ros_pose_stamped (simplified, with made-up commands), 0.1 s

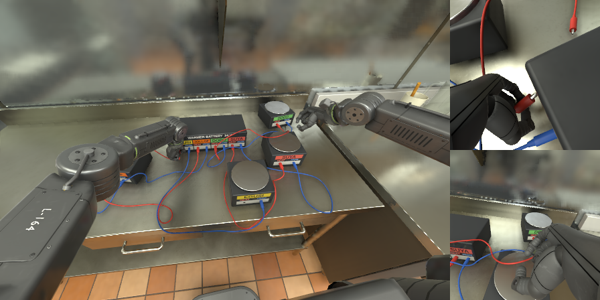R 561 -357 210, 20 50 -84, 94 -34 2, 9, tips 14 24 91, 15 55 92, 5 37 63, -8 34 55, -18 33 49. L 678 91 19, 27 -44 -86, 4 -88 46, 0, tips 15 -35 89, 17 -44 90, 6 -38 53, -8 -36 47, -18 -35 43. Base. Head -10 45. Camera 135 -16 566, 69 -12 -71, -17 -98 0
right_pose: {position: {x: 0.5613, y: -0.3572, z: 0.2102}, orientation: {x: -0.783, y: -0.554, z: -0.238, w: 0.154}}
right_gripper: {position: 0.0088}
right_thumb: {thumb_x: 0.0144, thumb_y: 0.0243, thumb_z: 0.0906}
right_index: {index_x: 0.0145, index_y: 0.0546, index_z: 0.0917}
right_middle: {middle_x: 0.0055, middle_y: 0.0368, middle_z: 0.0626}
right_ring: {ring_x: -0.0083, ring_y: 0.0341, ring_z: 0.0553}
right_little: {little_x: -0.0184, little_y: 0.0334, little_z: 0.0493}
left_pose: {position: {x: 0.6784, y: 0.0911, z: 0.0185}, orientation: {x: 0.962, y: 0.051, z: 0.130, w: 0.235}}
left_gripper: {position: 0.0000}
left_thumb: {thumb_x: 0.0152, thumb_y: -0.0349, thumb_z: 0.0888}
left_index: {index_x: 0.0174, index_y: -0.0436, index_z: 0.0895}
left_middle: {middle_x: 0.0057, middle_y: -0.0378, middle_z: 0.0528}
left_ring: {ring_x: -0.0081, ring_y: -0.0358, ring_z: 0.0475}
left_little: {little_x: -0.0185, little_y: -0.0347, little_z: 0.0431}
base: {forward: 0.0000, left: 0.0000, turn_left: 0.000}
head: {pan: -0.175, tilt: 0.784}

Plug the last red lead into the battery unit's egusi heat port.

right_pose: {position: {x: 0.5611, y: -0.3572, z: 0.2103}, orientation: {x: -0.783, y: -0.554, z: -0.237, w: 0.154}}
right_thumb: {thumb_x: 0.0145, thumb_y: 0.0240, thumb_z: 0.0900}
right_index: {index_x: 0.0142, index_y: 0.0543, index_z: 0.0916}
right_middle: {middle_x: 0.0055, middle_y: 0.0369, middle_z: 0.0628}
right_ring: {ring_x: -0.0083, ring_y: 0.0341, ring_z: 0.0554}
right_little: {little_x: -0.0183, little_y: 0.0336, little_z: 0.0488}
left_pose: {position: {x: 0.6727, y: 0.0908, z: 0.0201}, orientation: {x: 0.962, y: 0.051, z: 0.130, w: 0.234}}
left_thumb: {thumb_x: 0.0158, thumb_y: -0.0411, thumb_z: 0.0850}
left_index: {index_x: 0.0175, index_y: -0.0390, index_z: 0.0868}
left_middle: {middle_x: 0.0058, middle_y: -0.0377, middle_z: 0.0540}
left_ring: {ring_x: -0.0086, ring_y: -0.0363, ring_z: 0.0469}
left_little: {little_x: -0.0183, little_y: -0.0347, little_z: 0.0430}
base: {forward: 0.0000, left: 0.0001, turn_left: 0.000}
